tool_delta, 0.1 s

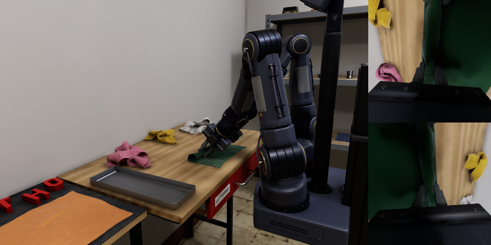R 138 395 1201, -55 76 34, -64 -65 41, 21. L 70 396 1091, -55 76 35, 65 65 -40, 21. Base. Camera 1219, -1 24 97, 100 3 0

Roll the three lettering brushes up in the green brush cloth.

R500499498501500500501 L500501499498500500501 B500500500
